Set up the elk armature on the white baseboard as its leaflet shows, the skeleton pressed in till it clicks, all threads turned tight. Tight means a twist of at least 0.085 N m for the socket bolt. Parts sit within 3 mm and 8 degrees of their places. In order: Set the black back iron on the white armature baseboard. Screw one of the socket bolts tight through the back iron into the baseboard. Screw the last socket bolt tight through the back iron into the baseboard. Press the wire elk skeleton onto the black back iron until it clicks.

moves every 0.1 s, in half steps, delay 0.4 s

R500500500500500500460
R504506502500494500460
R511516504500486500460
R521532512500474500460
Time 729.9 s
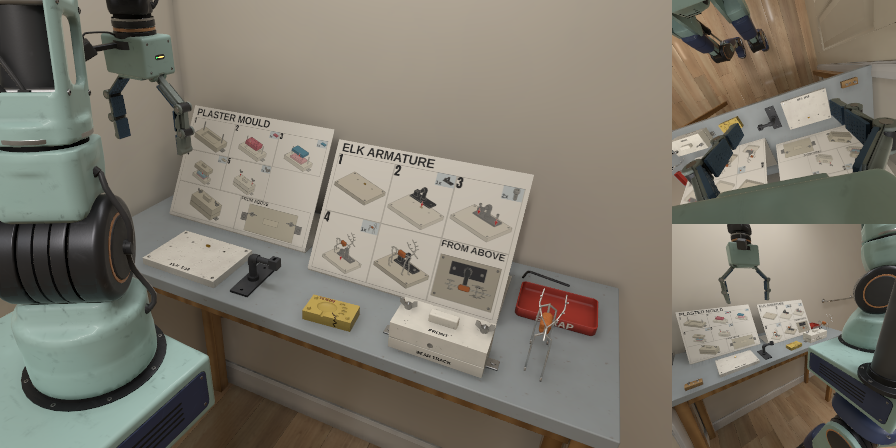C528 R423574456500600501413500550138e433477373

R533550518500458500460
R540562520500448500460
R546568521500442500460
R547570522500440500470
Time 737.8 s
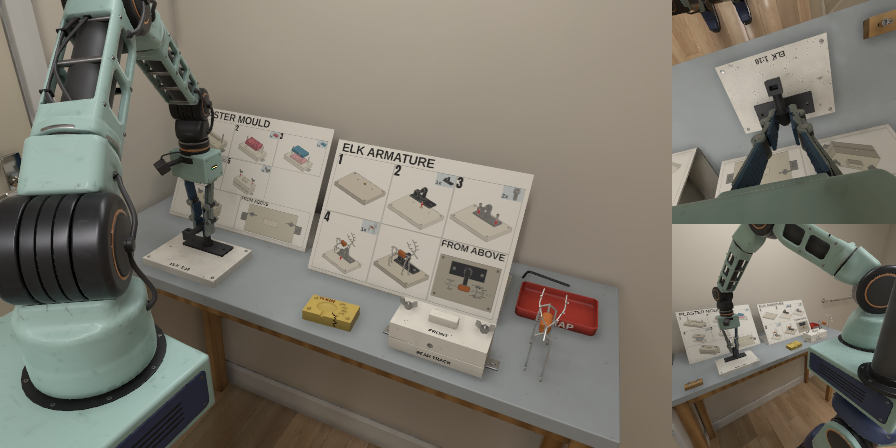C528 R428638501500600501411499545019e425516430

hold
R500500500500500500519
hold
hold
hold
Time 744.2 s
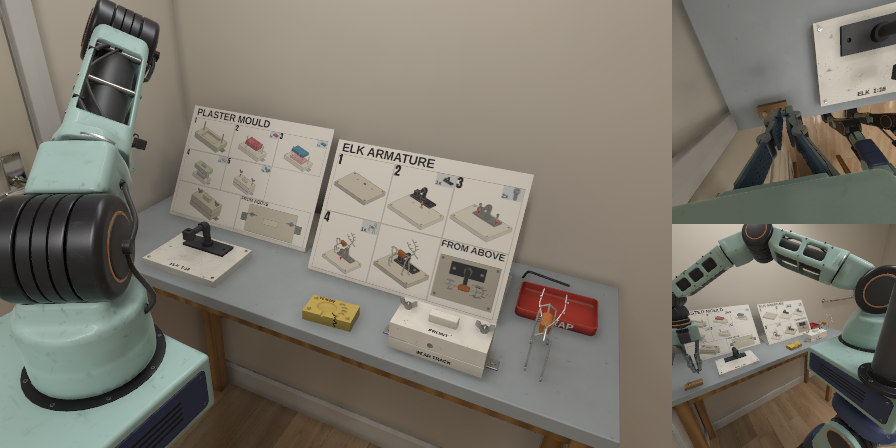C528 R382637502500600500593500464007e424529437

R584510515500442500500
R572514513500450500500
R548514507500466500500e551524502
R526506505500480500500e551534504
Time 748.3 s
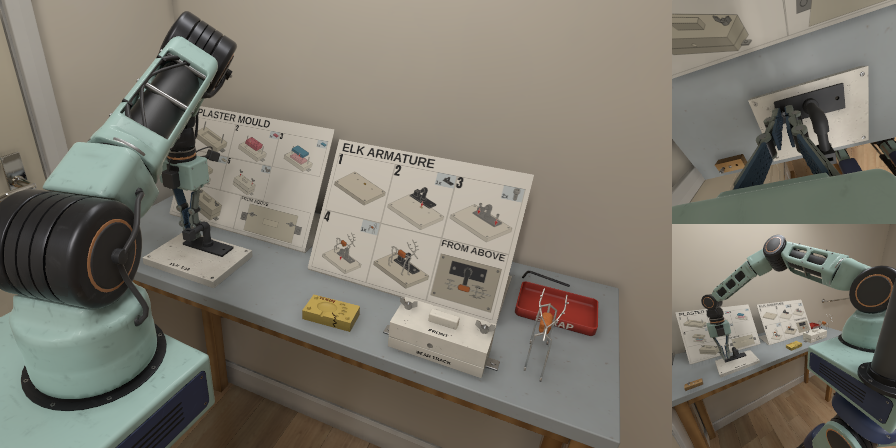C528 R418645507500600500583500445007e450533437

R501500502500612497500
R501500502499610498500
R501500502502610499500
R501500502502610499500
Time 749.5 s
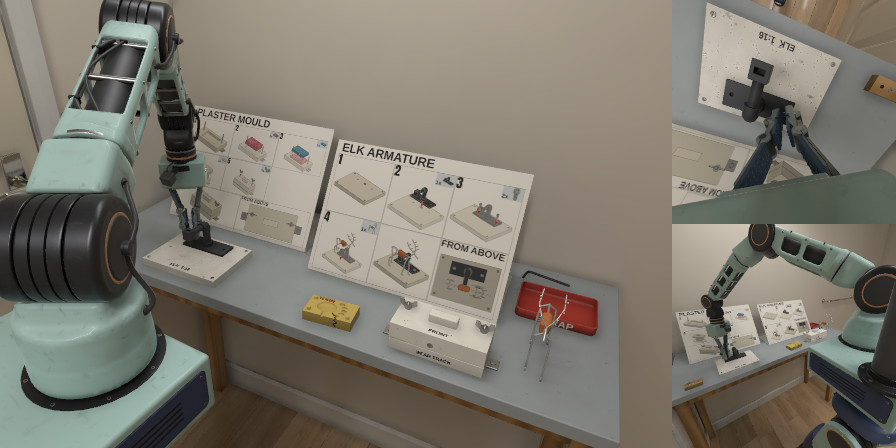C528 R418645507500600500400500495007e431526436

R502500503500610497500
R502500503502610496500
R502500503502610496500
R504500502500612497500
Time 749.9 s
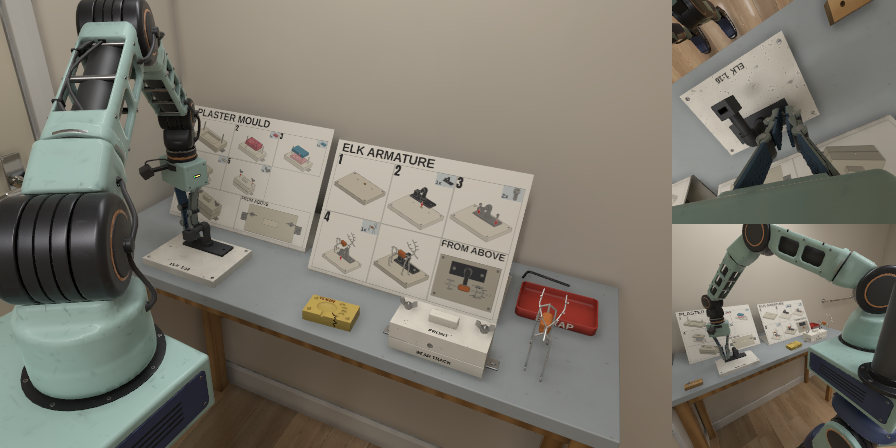C528 R418645507499600499430500571007e424526435

R504500502500610497500
R504500502500610497500
R504500502500604497500
R504500502500590497500
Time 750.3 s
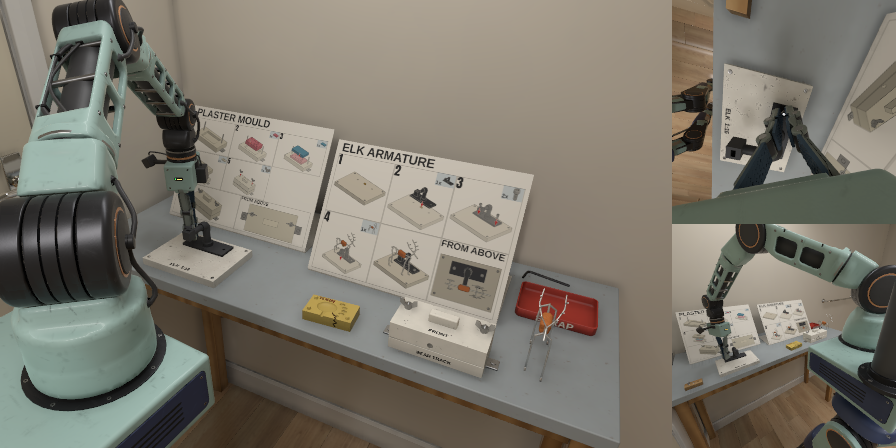C528 R418645507500600500506500600007e417527434

R502500503500556497500
hold
R504500502502502499500
hold
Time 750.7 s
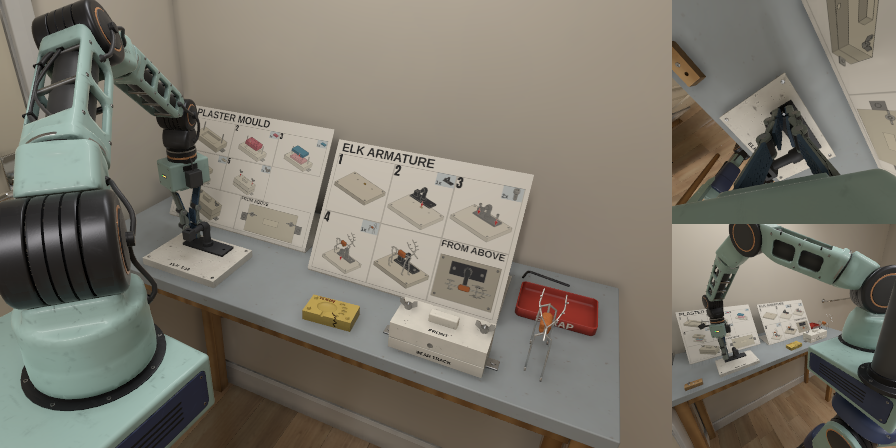C528 R418645507499600500576501565007e411529434

hold
R500500500
hold
hold
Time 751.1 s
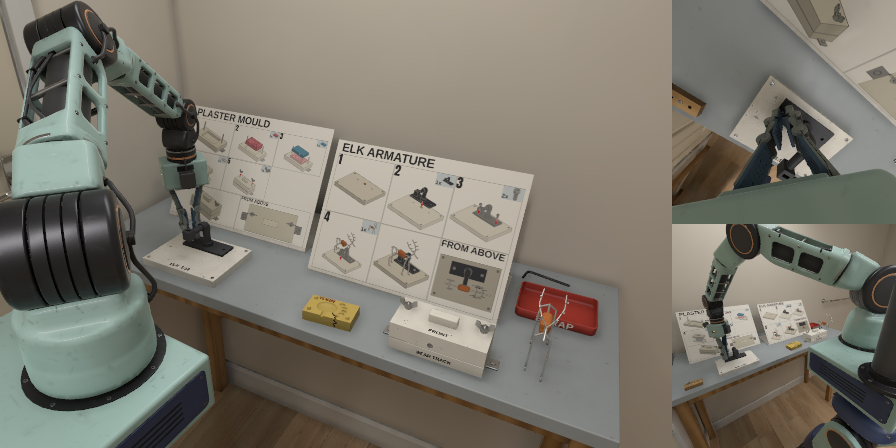C528 R418645507500600500590500544007e408529433

hold
hold
hold
hold
hold
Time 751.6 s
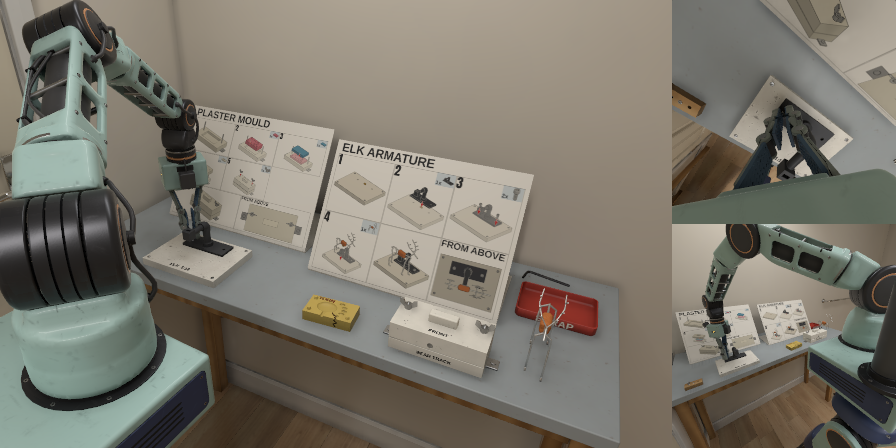C528 R418645507500600500590500544007e408529433

R500500500500498500510
R501500502500486500508
R503500500500466500500
R501500502500440500500
R501500502500418500500
R500500500501402502500
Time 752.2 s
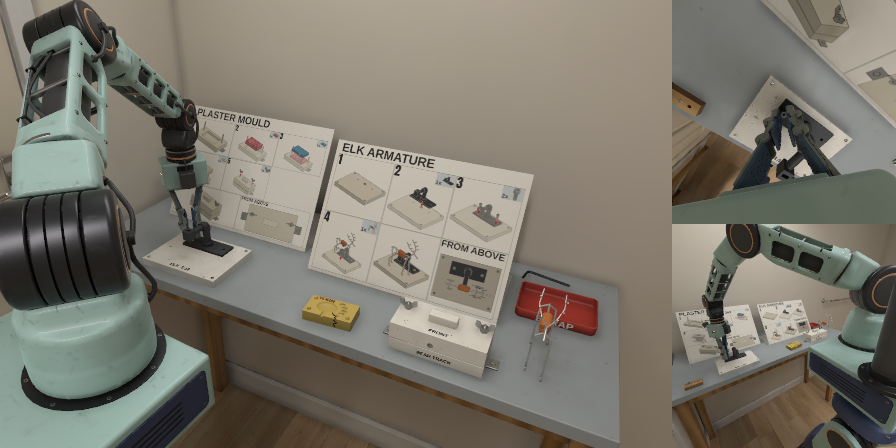C528 R418645507500600500589500546014e408529433

R502500499500394503500
R499500498498390501500
R498502501500388500500
R500500500500390500500
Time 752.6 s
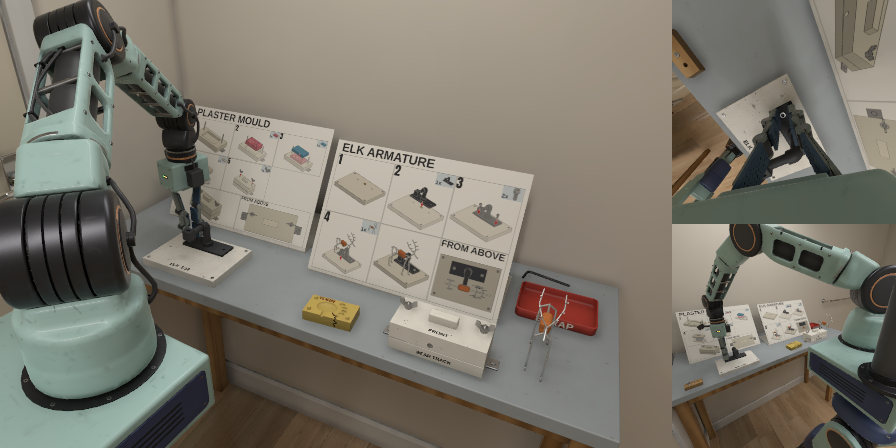C528 R418645508500600500555500583016e412528434

R502500499500390500500
R500500500500390503500
R499500498498390501500
R500500500500390500500
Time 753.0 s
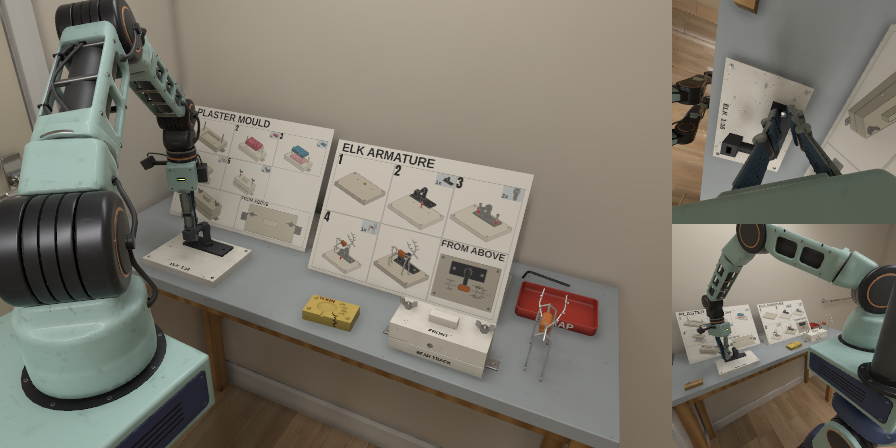C528 R418645508500600500476500597016e419526435

R500500500498390501500
R500500500498388501500
R500500500501390502500
R499500498501390502500
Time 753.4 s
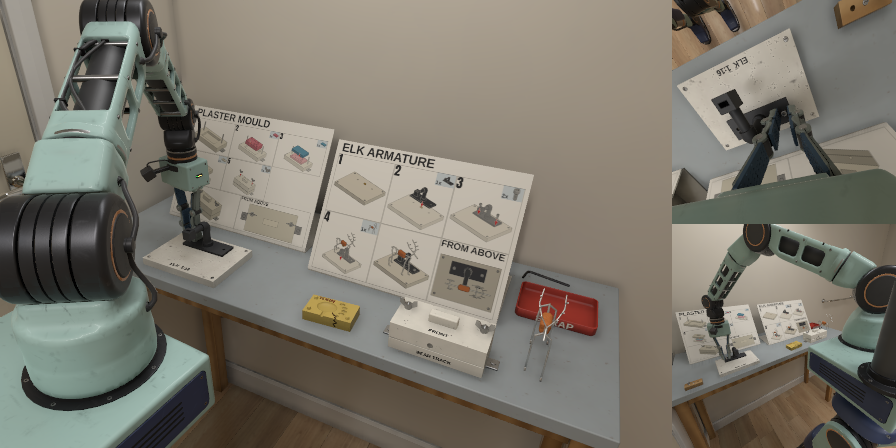C528 R418645507500600500412500548016e426526435

R500500500500390500500
R500502500498390501500
R500500500498390501500
R500500500500388500500
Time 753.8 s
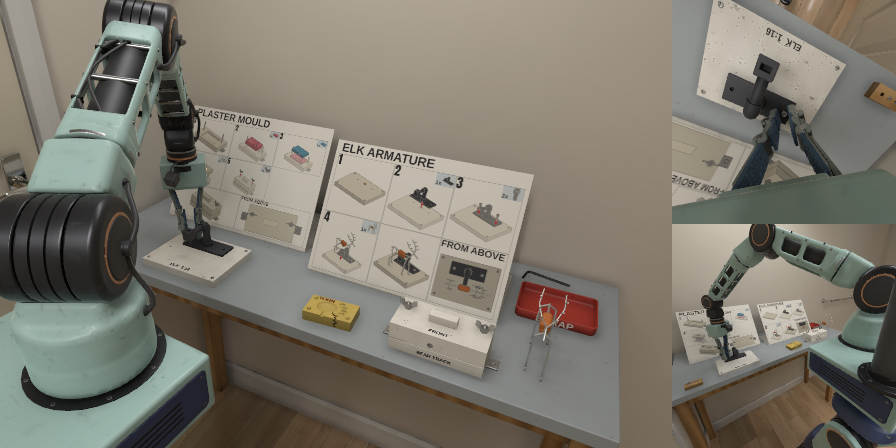C528 R418645507500600500406500467016e432526436

R500500500500390500500
R500500500498388501500
R500500500500388503500
R500502500501388502500
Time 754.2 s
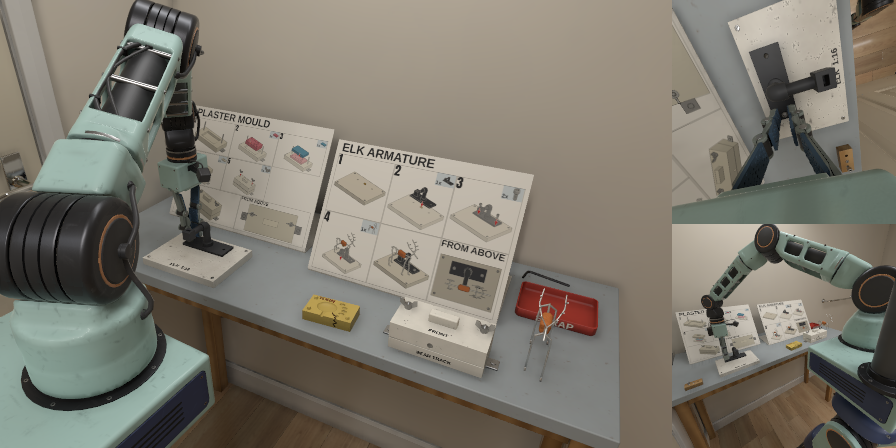C528 R418645507500600500461500408016e439528437

R499502498501388502500
R497500500500388500500
R500500500500388500500
R500500500498390501500
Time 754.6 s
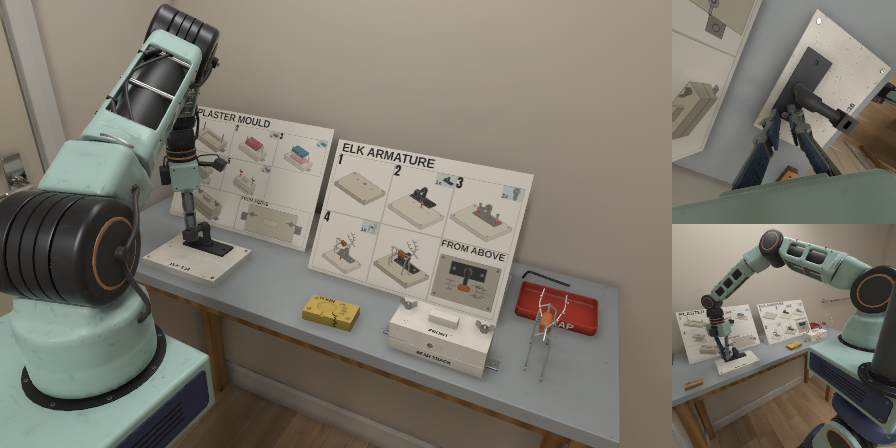C528 R418645507500600500543500410016e445530437

R500500500498390501500
R500500500501396502500
R500500500501410502500
R502500499500446500500
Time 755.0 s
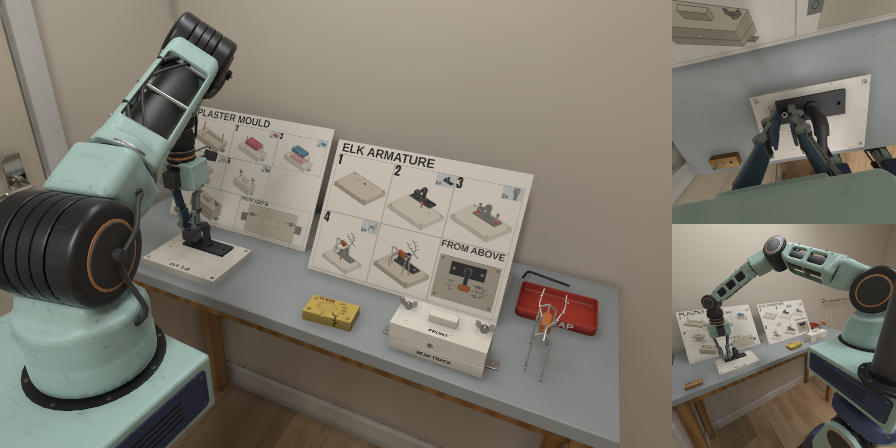C528 R418645507500600500596500471016e451533438

R500502500500480500500
hold
hold
R500500500500516500484
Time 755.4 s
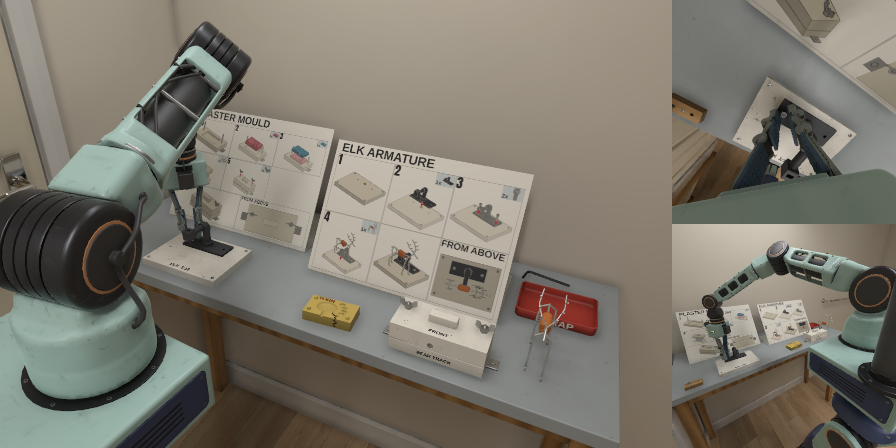C528 R418645507500600500591500541016e455536438

R500500500500536500500
R498500501500560500500
R500500500500582500500
R500500500500600500500
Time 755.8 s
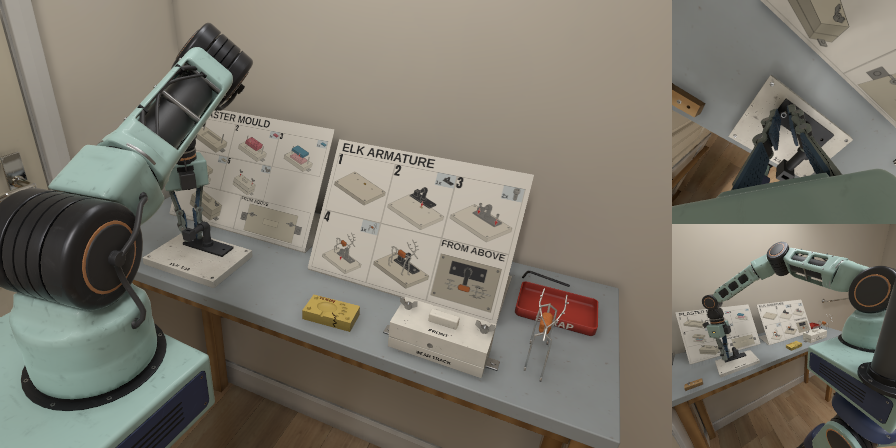C528 R418645507500600501590500543016e456537438

R500500500499606498500e482488499
R500500500499610498500
R500500500499610498500
R500500500499612498500
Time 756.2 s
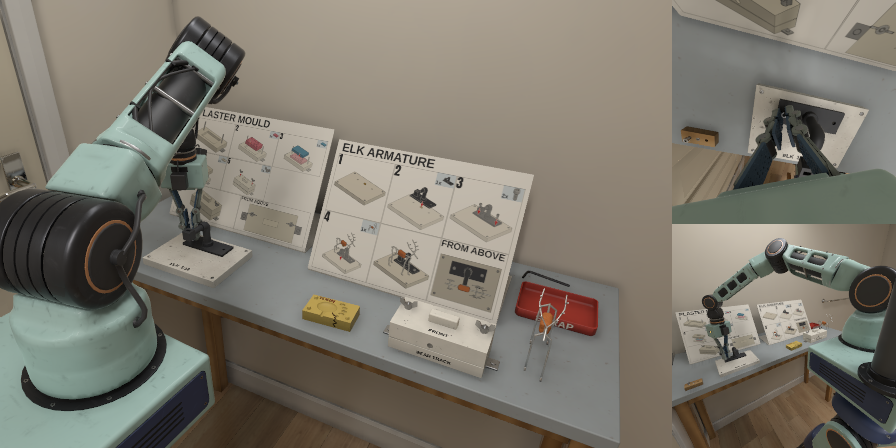C528 R418645507500600501600500493008e453535438

R500500500500610497500
R498500501500610497500
R498500501502612499500
R498500501500612500500
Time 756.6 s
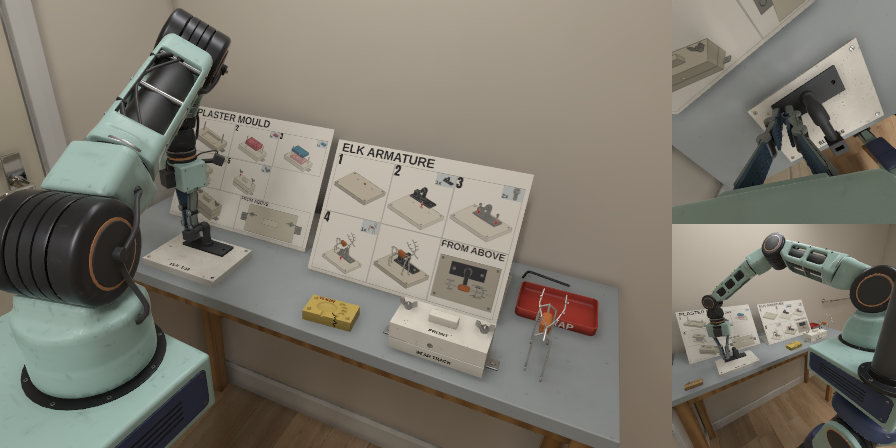C528 R418645507500600500562500422007e449532438

R498500501500612500500
R498500501499612498500
R498500501500612497500
R498500501500612497500
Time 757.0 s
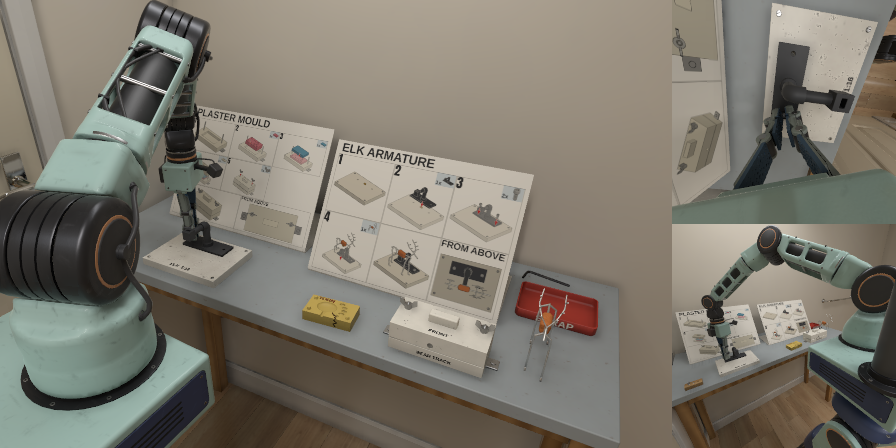C528 R418645507500600500484500401007e443529437

R498500501502610499500
R498500501500612500500
R500500503500612500500
R500500503500610497500
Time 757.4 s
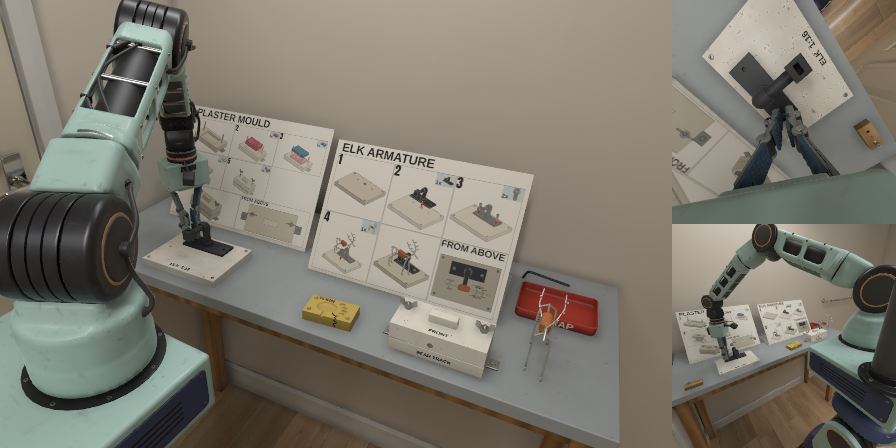C528 R418645507500600500416500446007e436527437

R500500503500610497500
R500500503502612499500
R500500503502612499500
R500500503502612499500
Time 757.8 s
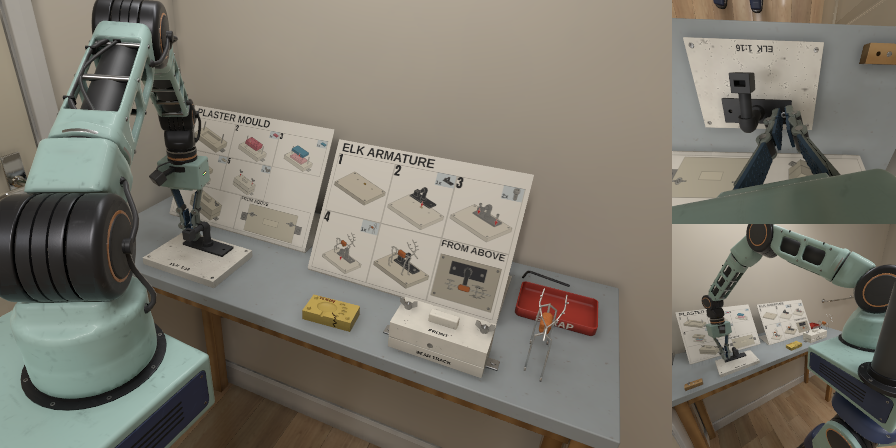C528 R418646507499600499404499527007e429526436

R500500503500612497500
R500500503500612497500
R501500502502612499500
R501500502502612499500
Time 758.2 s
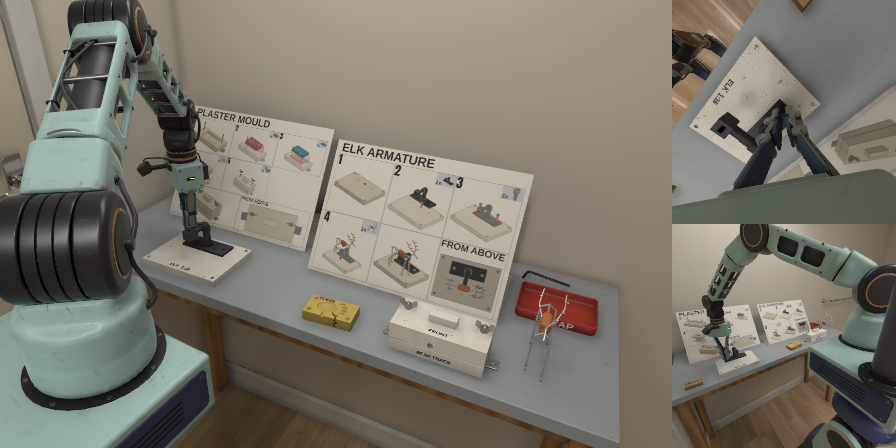C528 R418646507499600500455500589007e422526435

R500500503500610497500
R498500501500602497500
R500500500502590499500
R500500500500554500500
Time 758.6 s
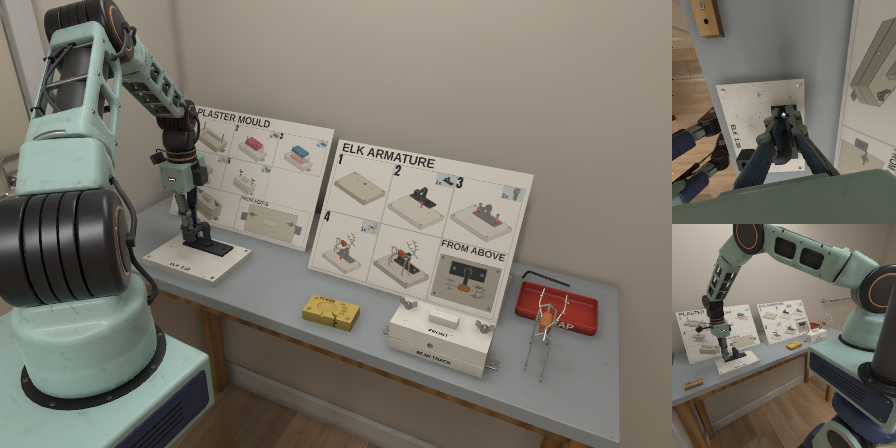C528 R418646507499600500537500593007e415527434

hold
R498500501500502500500
hold
R498500501500496500510
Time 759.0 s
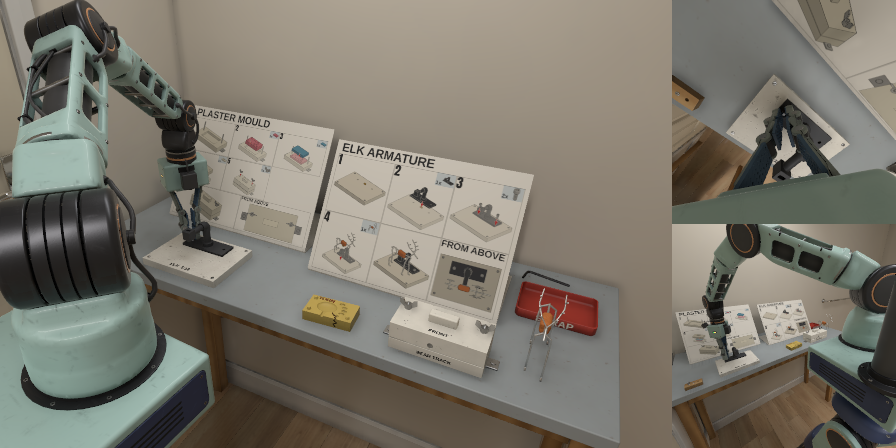C528 R418646507500600500588500547007e409529433

R500500500500484500508
R500502500500466500500
R502502499500440500500
R502500499500418500500
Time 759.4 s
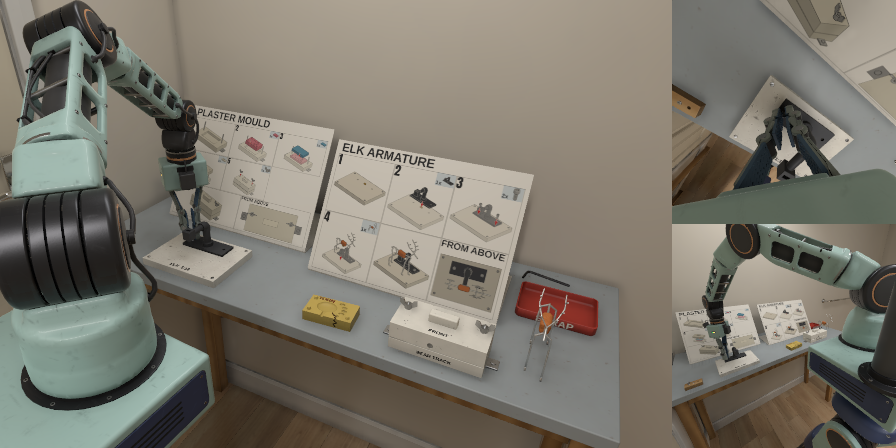C528 R418646507500600500590500544008e408529433

R500500500500402500500
R500500500500394503500
R500500500500388503500
R503500500500388500500
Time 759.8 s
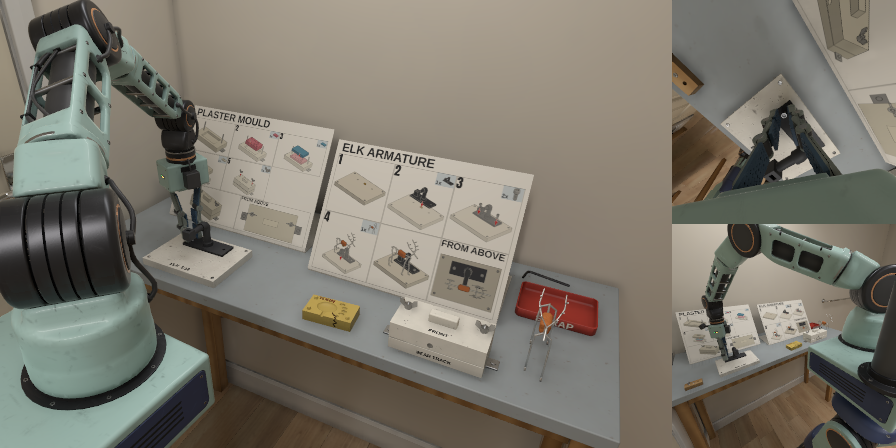C528 R418646507500600500570500572016e410529434

R500500500500388500500
R500500500498390501500
R500500500498390501500
R500500500501390502500
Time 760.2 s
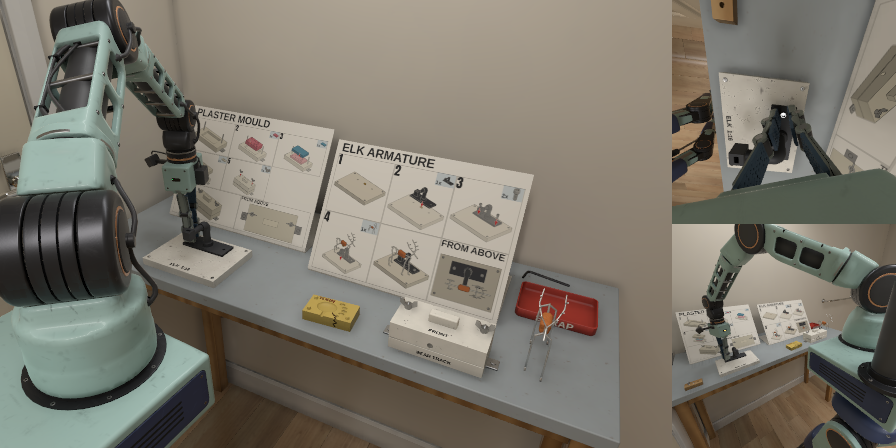C528 R418646507500600500497500600016e417527434

R499500498501388502500
R502500499498390501500
R500500500498390501500
R500500500500388500500
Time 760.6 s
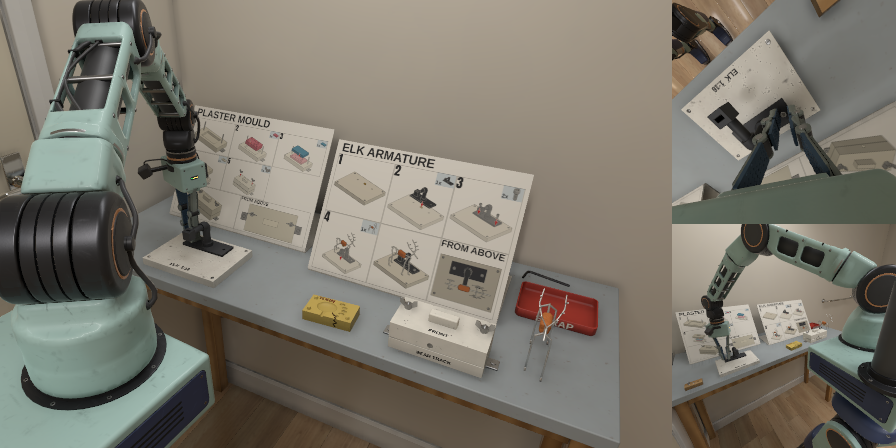C528 R418646507500600500424500565016e423526435

R500500500500388500500
R500500500498388501500
R500500500500388503500
R502502499501390502500
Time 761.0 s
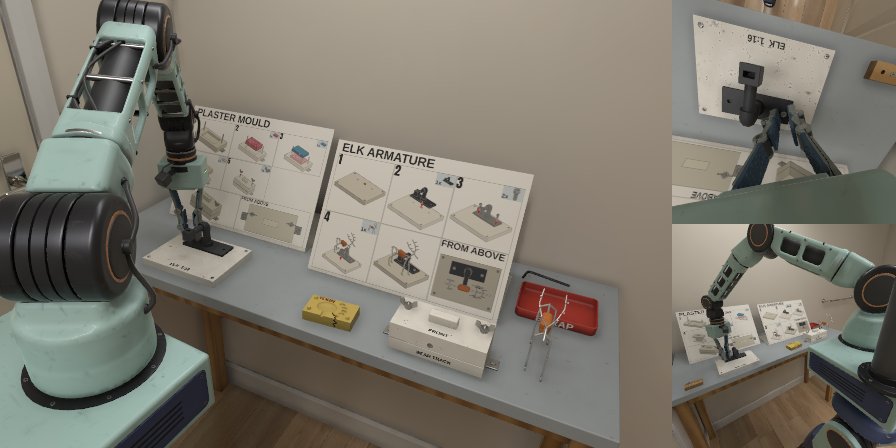C528 R418646507500600500401500488016e431526436

R502502499500390500500
R500500500500388500500
R498500501498388501500
R500500500498390501500
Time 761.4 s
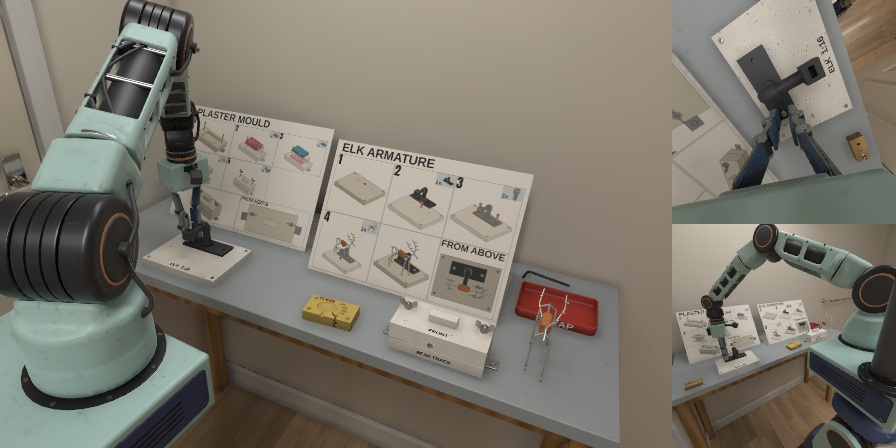C528 R418646507500600500443500418016e437527437

R500500500501390502500
R500500500501388502500
R500500500500390500500
R500502500498390501500
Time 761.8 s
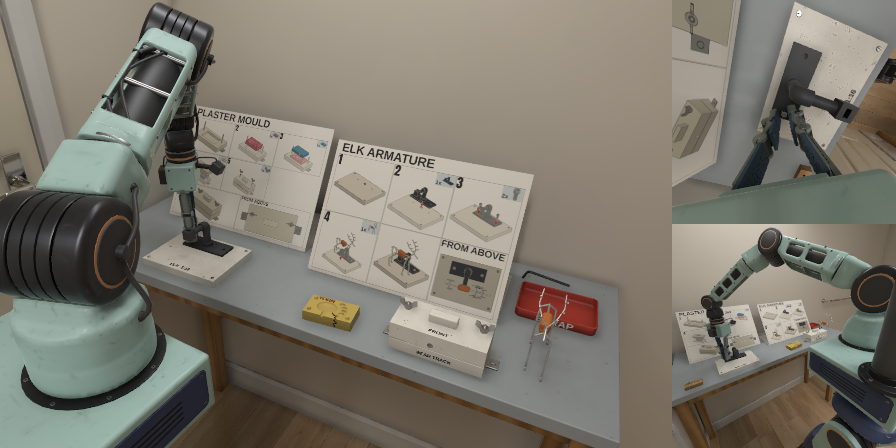C528 R418646507500600499523499403016e444530437

R500500500500388503500
R500500500501390502500
R500500500500396500500
R498500501500408500500
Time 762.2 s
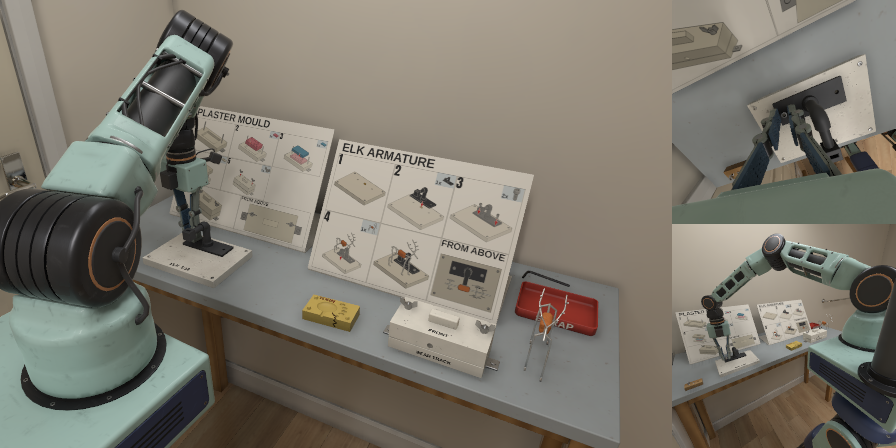C528 R418646507501600500588499452016e449533438

R500500500500448500500
R500500500500482500500
hold
hold
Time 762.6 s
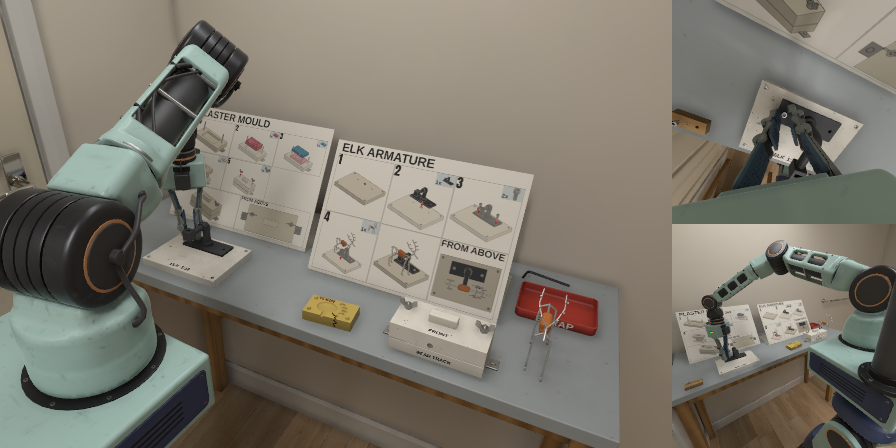C528 R418646507501600500596499529016e454536438

R500500500500516500484
R500500500500534500500
R500500500500560500500e494496499
R500500500500584500500
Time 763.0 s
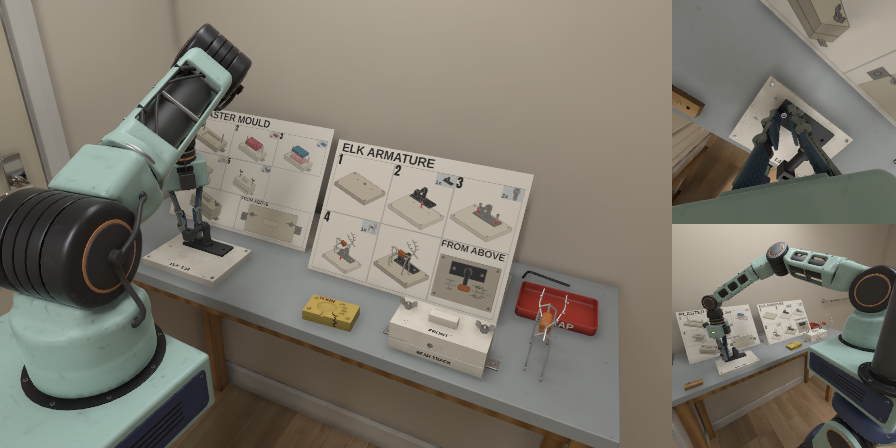C528 R418646508501600500590499544016e455537438

R500500500500598500500
R500500500500606500500
R499500498500612497500
R499500498500612497500
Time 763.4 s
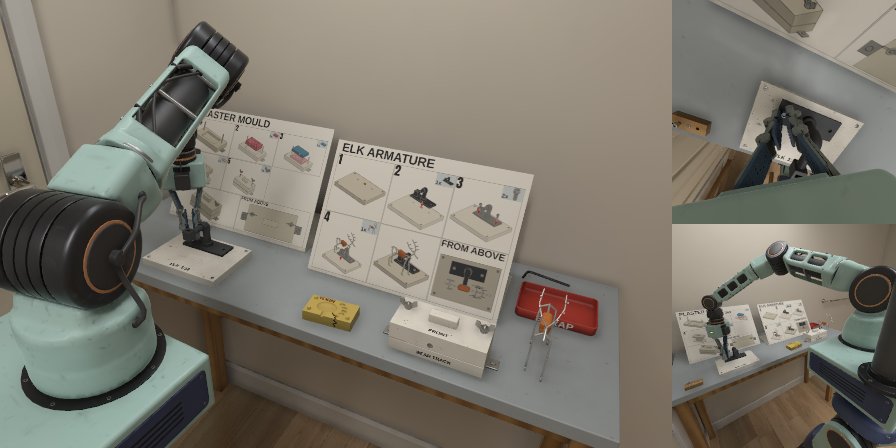C528 R418646508500600500599500511008e455536438

R499500498499610498500
R500500500500610500500
R499500498500612500500
R500500500499612498500
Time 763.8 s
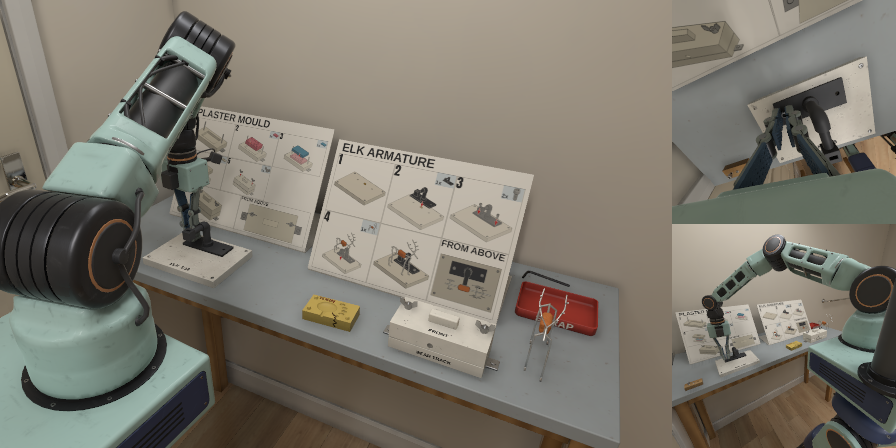C528 R418646507500600500577500436007e450533438

R498500501499612498500
R498500501500612497500
R498500501500610497500
R498500501500612500500
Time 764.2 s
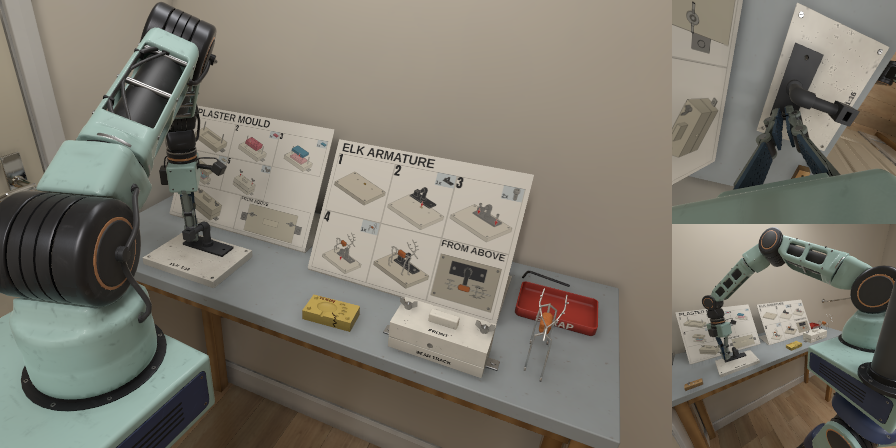C528 R419646507500600500505500400007e444530437

R498500501500612500500
R498500501500610497500
R500500503500610497500
R501500502502608499500
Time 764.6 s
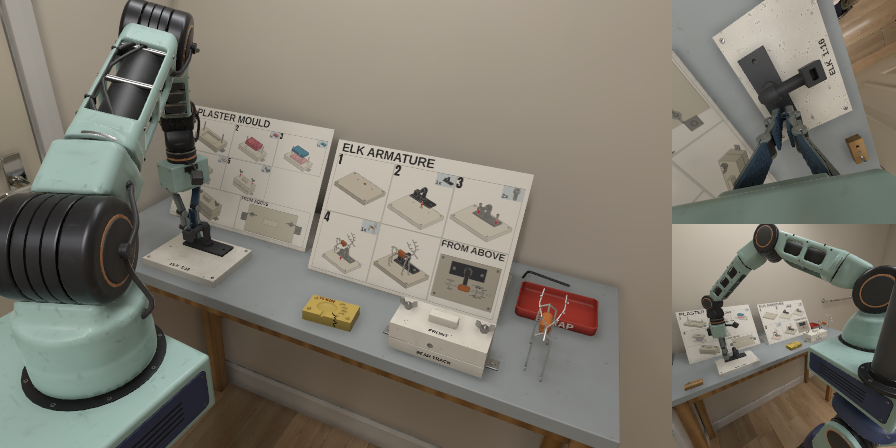C528 R418646507500600499428500430007e437528437

R501502502502612499500
R501500502499614498500
R501500502499612498500
R501500502500610497500
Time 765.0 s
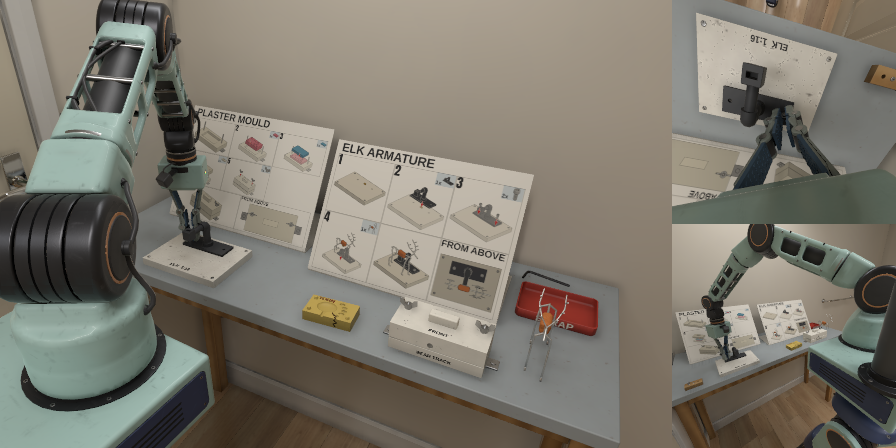C528 R418646507500600500400500505007e431526436

R501500502500610497500
R503500500502610499500
R503500500500610497500
R503500500500612497500
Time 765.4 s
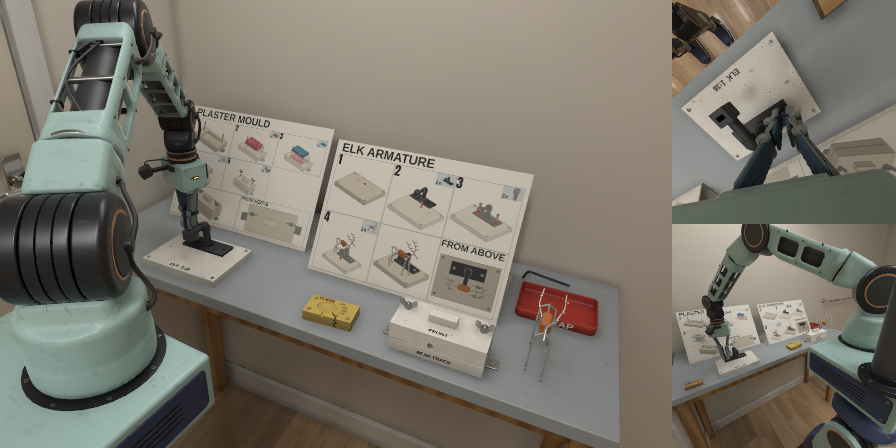C528 R418646507499600499438500578007e424526435

R503500500500610497500
R503500500500610497500
R503500500499604498500
R503500500499590498500
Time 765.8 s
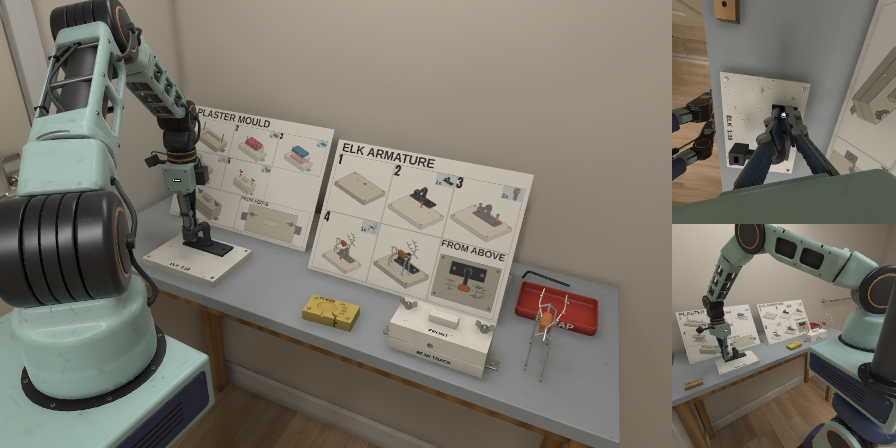C528 R418646507499600500516500599007e417527434

R502500499500554497500
R502500499500520497500
hold
hold
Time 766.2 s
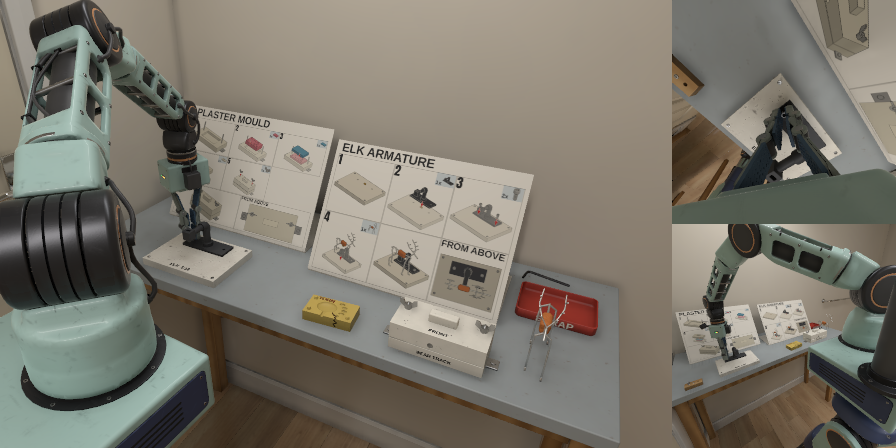C528 R418646507499600500582501558007e411529434

R502500499500484500510
R502500499500464500508
R502502499500438500500
R500502500500418500500
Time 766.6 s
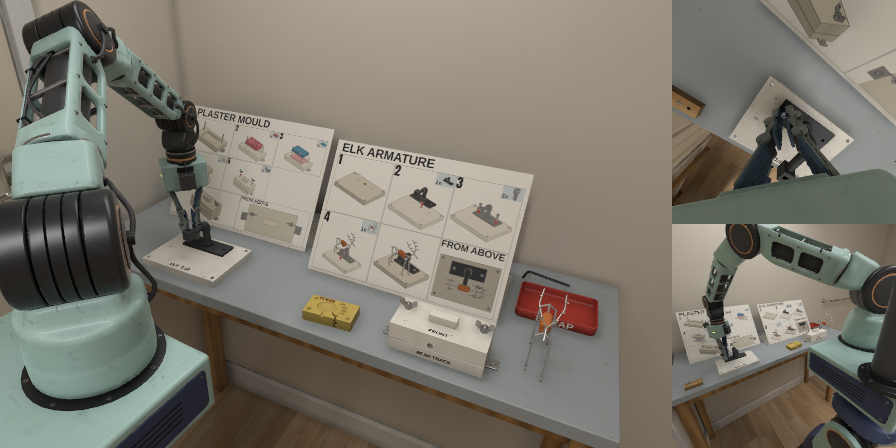C528 R418646507500600500590500544007e408529433

R497500500498400501500
R500500500498392501500
R500500500500388500500
R500500500501390502500
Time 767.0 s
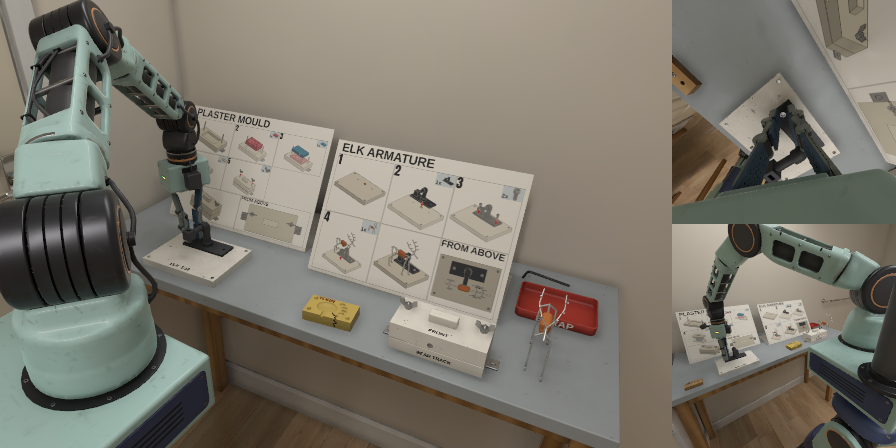C528 R418646507500600500570500571016e410529433

R499500498500390503500
R500500500498390501500
R498500501500390500500
R500500500500388500500
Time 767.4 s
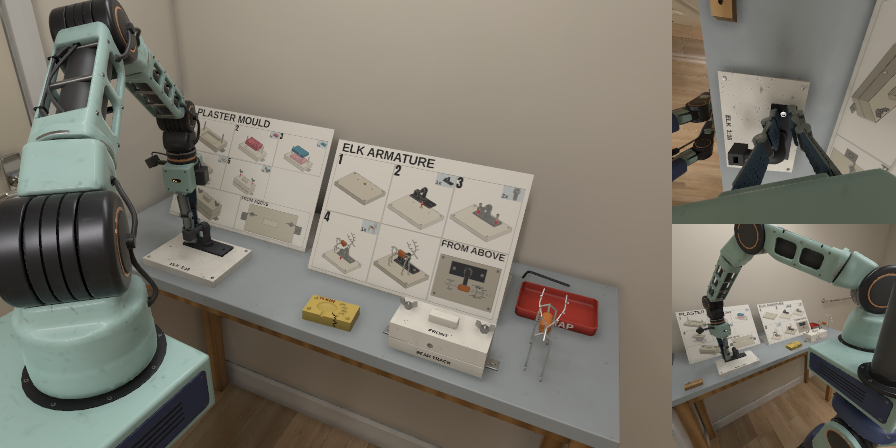C528 R418646507500600500497500600016e416527434

R500500500498390501500
R500500500498390501500
R500500500501390502500
R500500500501388502500
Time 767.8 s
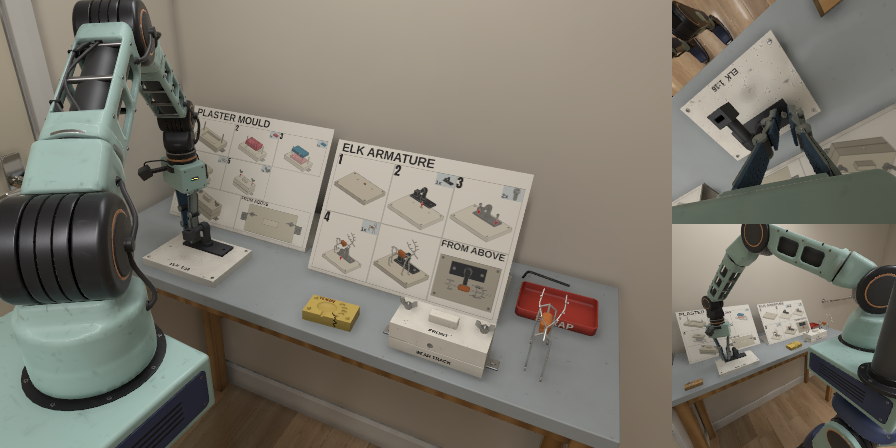C528 R418646507500600500424500564016e424526435

R500500500498388501500
R500500500498390501500
R500500500500390500500
R500500500500388500500
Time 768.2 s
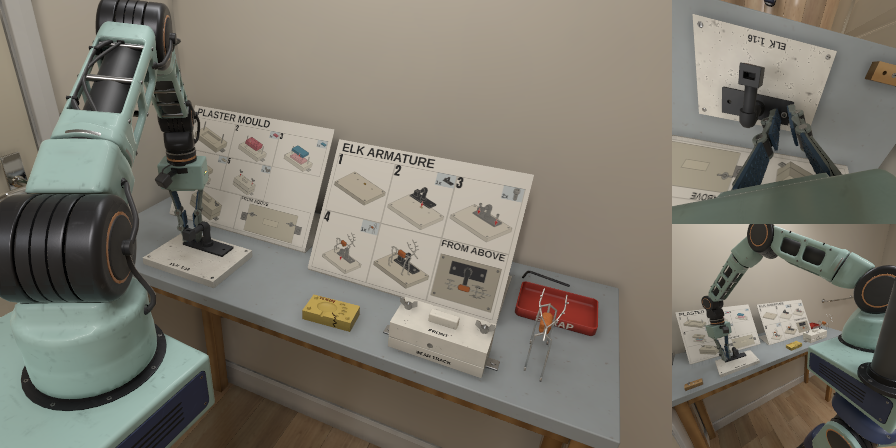C528 R418646507500600500401500487016e430526436

R500502500498388501500
R500502500500388503500
R500500500501390502500
R499500498500390500500
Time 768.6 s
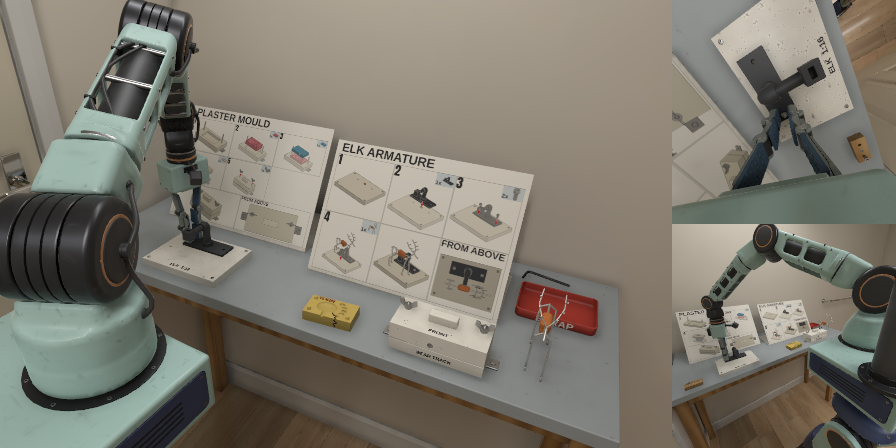C528 R418646507501600500443500418016e437528437

R500500500500388500500
R501500502500390503500
R500500500500388503500
R500500500500390500500
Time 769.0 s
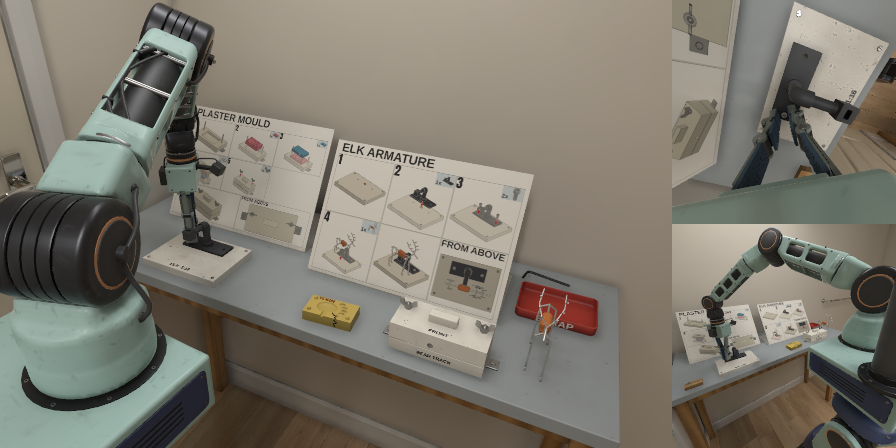C528 R418646507500600500524500403016e444530437

R498500501500390500500
R500500500500392500500
R502502499501398502500
R500500500500408503500
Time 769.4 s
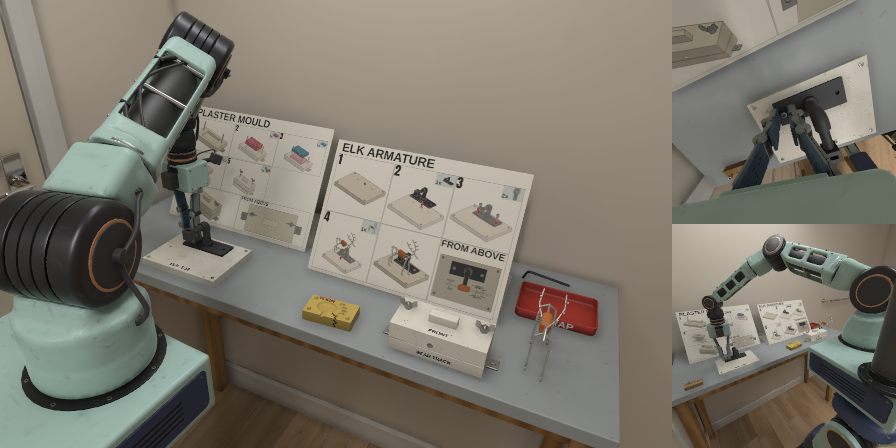C528 R418646507500600500588500453016e450533438

R500500500498446501500
R498500501500480500500
hold
hold
